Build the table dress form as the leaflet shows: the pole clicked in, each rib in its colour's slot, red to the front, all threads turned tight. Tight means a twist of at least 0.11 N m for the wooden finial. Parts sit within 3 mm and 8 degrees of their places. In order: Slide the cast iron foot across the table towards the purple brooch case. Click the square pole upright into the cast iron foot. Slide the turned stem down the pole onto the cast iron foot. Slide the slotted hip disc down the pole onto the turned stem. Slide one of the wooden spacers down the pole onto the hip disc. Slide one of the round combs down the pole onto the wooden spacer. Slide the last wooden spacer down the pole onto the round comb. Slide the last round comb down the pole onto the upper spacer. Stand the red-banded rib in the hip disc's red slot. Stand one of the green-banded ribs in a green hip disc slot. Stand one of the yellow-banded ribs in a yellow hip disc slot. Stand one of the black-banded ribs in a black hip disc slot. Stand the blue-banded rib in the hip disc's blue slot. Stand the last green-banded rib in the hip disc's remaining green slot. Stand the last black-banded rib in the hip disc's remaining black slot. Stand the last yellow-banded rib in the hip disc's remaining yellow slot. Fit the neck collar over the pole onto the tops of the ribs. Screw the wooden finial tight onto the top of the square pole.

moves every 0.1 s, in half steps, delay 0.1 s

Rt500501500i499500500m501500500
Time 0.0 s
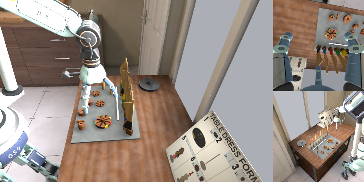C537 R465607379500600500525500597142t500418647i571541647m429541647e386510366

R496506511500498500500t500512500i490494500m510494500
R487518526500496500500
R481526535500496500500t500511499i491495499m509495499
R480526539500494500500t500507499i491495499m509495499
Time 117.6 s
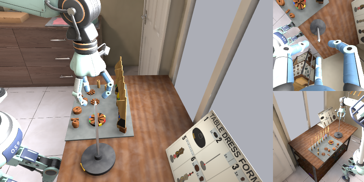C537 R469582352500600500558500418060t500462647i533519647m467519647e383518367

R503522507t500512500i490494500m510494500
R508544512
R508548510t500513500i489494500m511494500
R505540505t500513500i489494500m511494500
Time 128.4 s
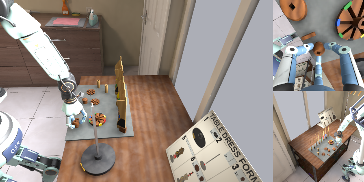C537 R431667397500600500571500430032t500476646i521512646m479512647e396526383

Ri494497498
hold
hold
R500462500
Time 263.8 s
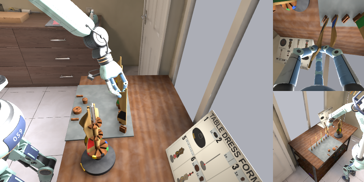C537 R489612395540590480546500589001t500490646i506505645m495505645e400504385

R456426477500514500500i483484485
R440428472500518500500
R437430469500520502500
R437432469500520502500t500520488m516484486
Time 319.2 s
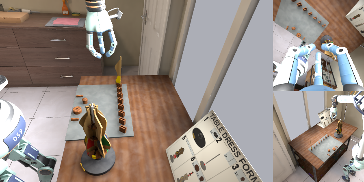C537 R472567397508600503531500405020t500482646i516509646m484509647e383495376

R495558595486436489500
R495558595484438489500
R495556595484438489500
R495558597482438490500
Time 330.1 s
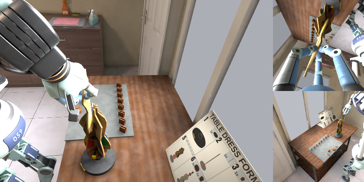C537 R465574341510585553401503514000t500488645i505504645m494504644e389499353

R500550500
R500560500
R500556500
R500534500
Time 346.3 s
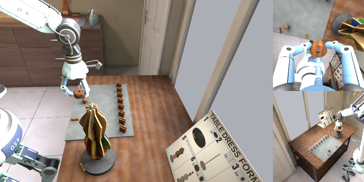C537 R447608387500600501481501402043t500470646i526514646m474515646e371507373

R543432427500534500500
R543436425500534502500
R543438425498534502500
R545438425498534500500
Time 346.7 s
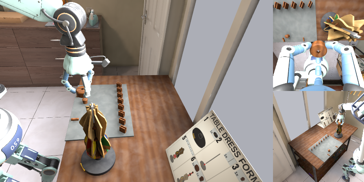C537 R457591369499600501453501412043t500470646i525515646m474514646e373508371

R543438425498534500500
R543440429498532500500
R537448438498528500500
R522470463498516500500
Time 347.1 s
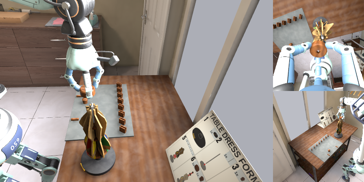C537 R466578354500600501434501425043t500470646i525515646m474514646e381511368

Ri490494496m512495496
R500500500
hold
R500502500
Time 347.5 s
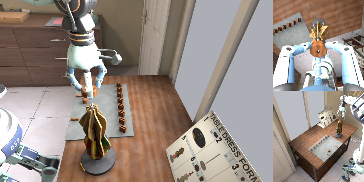C537 R467577352500600500432500427043t500470646i526514646m474515646e382511367

R502518500
R504536501500498498500
R504546503
R502546500502498498500
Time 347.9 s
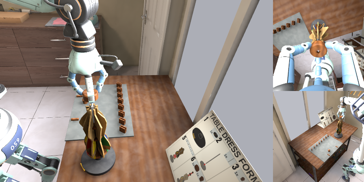C537 R468582352501600500433501426043t500470646i526514646m474515646e382511367

R500542500
R500536500
R500526500
R500518500
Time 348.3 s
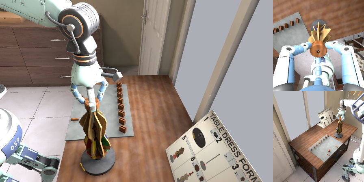C537 R468591353501600501433502426043t500470646i526514646m474515646e383512367

R498514500
R500512500
R500512500
R500514500
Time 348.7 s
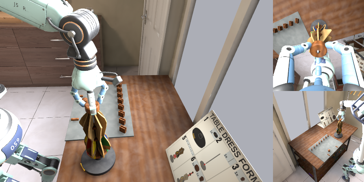C537 R468594353501600501433502426043t500470646i526514646m474515646e384512367

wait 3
Rt500505499i492497498m508496498
Rt500502499i497499499m503499499
Rt500499500i501500500m499501500
Rt500497500i503501500m497502500
Rt500495500i504502500m496502500
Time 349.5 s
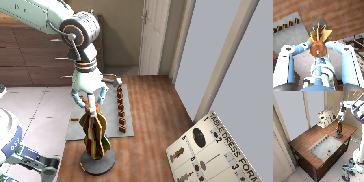C537 R468595353501600501433502426047t500468646i527515646m473516646e384512367

hold
Ri503502500m497502500
Ri502502500
Rt500499500m498501500
hold
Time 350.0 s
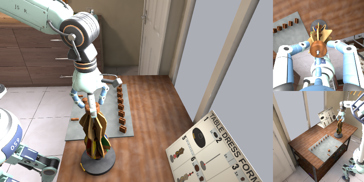C537 R468595353501600501433502426056t500464646i531517646m469518646e384512367

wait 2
R500462500t500499501i500501501
R499426504500496500500t500504501i496498501m504498501
R491432523500480500500m504498500
R483458544500462502500t500505500i496497500m504498500
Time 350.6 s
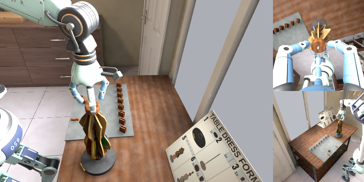C537 R468585353501600501436502423054t500465647i530518647m469518647e381511368

R478480561498446500500t500503499i496498499m504498499
R471494574500436500500t500507498i492496497m508495498
R468498579500434500500t500501500i499500500m501499500
R471502576500434500500
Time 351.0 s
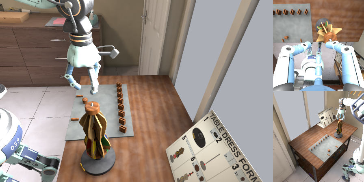C537 R463581365501600501467501406044t500470646i526515646m474515646e376509370

R472512570500434500500
R475524564502434500500
R478540561502432500500
R479554555500434500500
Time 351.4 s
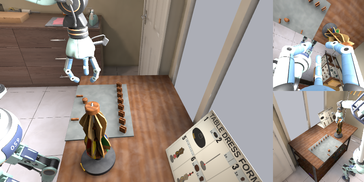C537 R456585383501600501524501403045t500470647i526515647m474515646e371507372

R480560551500434500500
R480562551500434500500
R480560549502436500500
R480560551502434500500
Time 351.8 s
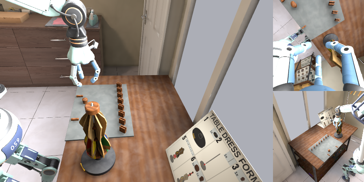C537 R451599394500600500568500427045t500470647i526515647m473515646e372508374

R480560551500434500500
R480560551500432498500
R480558551502434498500
R480560551502434500500
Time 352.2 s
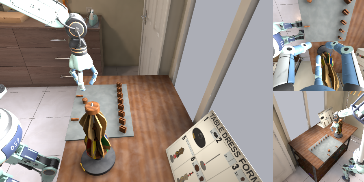C537 R448610404500600500593500464045t500470647i526515647m473515646e375509376

R480562551500434500500
R480560551500434500500
R480558551502434500500
R480562551502432500500
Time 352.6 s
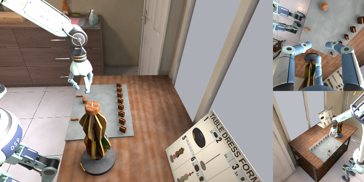C537 R443624415500600500599500513045t500470647i526515647m473515646e381511381

R480560549500434498500
R480558549500436498500
R480560551502434500500
R480560551502434500500
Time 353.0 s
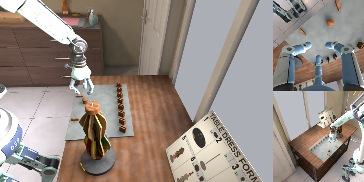C537 R438639428500600500576500565045t500469647i526515647m473515646e389517391

R480562551500434500500
R480560549500434500500
R480558549502436500500
R483552546502442500500
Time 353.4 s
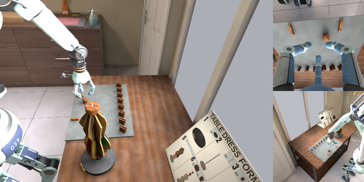C537 R434652439500600500534500594045t500469647i526515647m473515646e395524401

R488534528500462500500
hold
hold
hold
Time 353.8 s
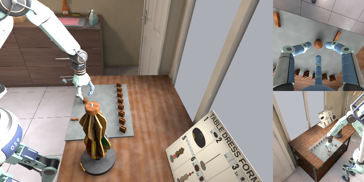C537 R431658444499600500512501599045t500469647i526515647m473515646e397526405

R502518500
R504538503
R504542501
R502534500
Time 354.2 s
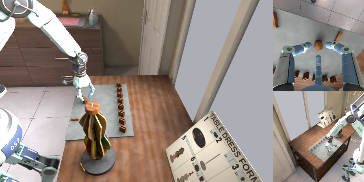C537 R432663444499600500512500599045t500469647i526515647m473515646e400530407

R500520500
hold
hold
hold
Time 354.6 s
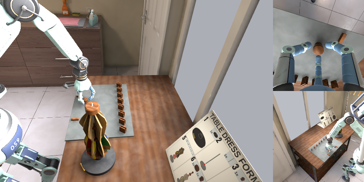C537 R432667444499600500512500599045t500469647i526515647m473515646e401532409

Rt500511500i490494500m510495500
Rt500503499i496497499m504498499
Rt500504500i497498500m503498500
Rt500505500i495497500m504498500
Rt500504500i496498500m503498500
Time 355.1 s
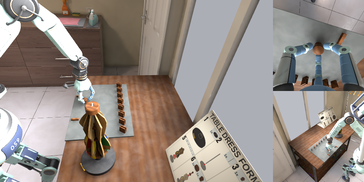C537 R432667444499600500512500599033t500476647i521512647m479512646e401532408

Rt500505500m504498500
Rt500502499m502499499
Rt500505498i493496497m506496497
Rt500508496i489494495m510494495
Rt500509496i488493494m511494495
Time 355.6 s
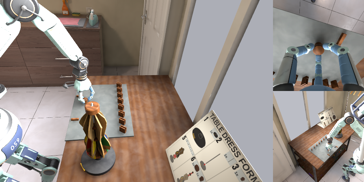C537 R432667444499600500512500599029t500478647i519511647m480511646e401532408

hold
hold
R500464500
R503428495500498500500i490494495
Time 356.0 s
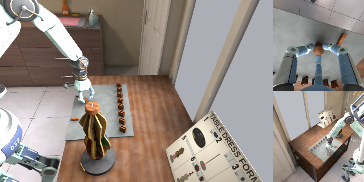C537 R432667444499600500512500599027t500479646i518511646m481511646e401532408

R509414475500490500500
R517416454500480500500
R524418442500476500500
R525422438500474500500
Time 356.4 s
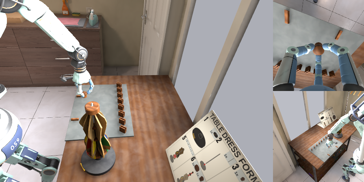C537 R435648437500600500502500600027t500479646i518511646m481511646e392519395

R525424436500472500500
R525424436498472500500
R525422436498472500500
R525422438498474500500
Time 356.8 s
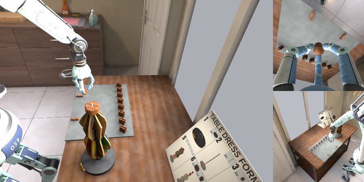C537 R440631423500600501481499598027t500479646i518511646m481511646e383513384

R527424438498474502500
R527424436498472502500
R527422434500472500500
R525424436500474500500
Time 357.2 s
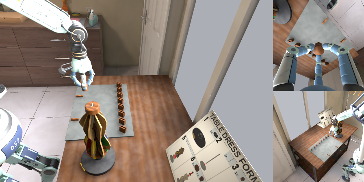C537 R445616411500600501464499593027t500479646i518511646m481511646e377510378

R525422436498474500500
R527424438498472500500
R525426438498472500500
R525424434498472500500
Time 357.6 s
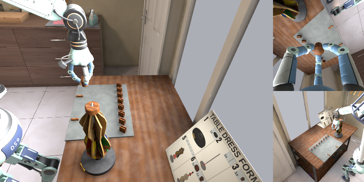C537 R451596395500600501443499582027t500479646i518511646m481511646e371507373

R528428432498472500500
R531434427498472500500
R532452421498472500500
R534468411498472500500
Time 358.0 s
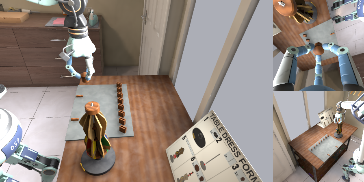C537 R457581379500600501427499568027t500479646i518511646m481511646e372508371

R537486407498472500500
R537498403498472500500
R533512417498476500500
R528522432498482500500
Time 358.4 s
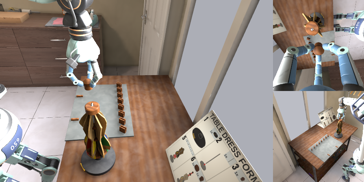C537 R465578359500600501414499552027t500479646i518511646m481511646e380510368

R516516462498490500500
hold
hold
hold
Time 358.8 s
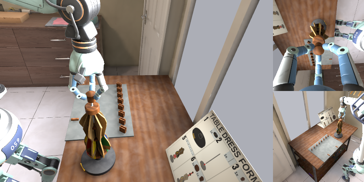C537 R468581352500600500411500546027t500479646i518511646m481511646e383512367

R498508500
R498516500
R498518500
R500516500
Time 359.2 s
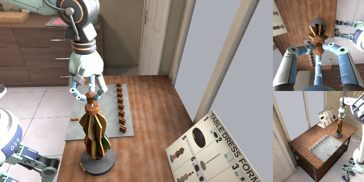C537 R468583352500600500411500546027t500479646i518511646m481511646e383511367

R500514500
R500512500
R500508500
hold
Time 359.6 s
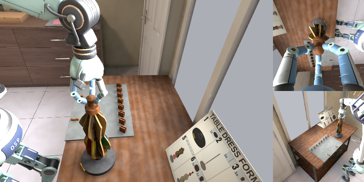C537 R468586352500600500411500546027t500479646i518510646m481511646e383512367

hold
R500504500500544500500
R500504500500590500500
R500504500500608500500m510493495
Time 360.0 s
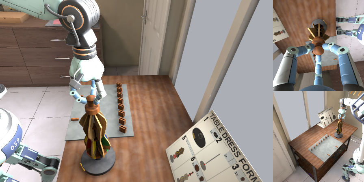C537 R468586352500600500431500572027t500479646i518510646m481511646e383512367

R500504500502608502500
R500504500502608502500
R500504498500610500500
R500504500500608500500
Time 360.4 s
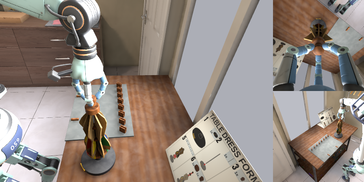C537 R468586352500600500506500600027t500479646i519510646m481511646e383512367

R500502500500608500500
R500502498500608502500
R500504498500608502500i489495495
R500504498500610500500
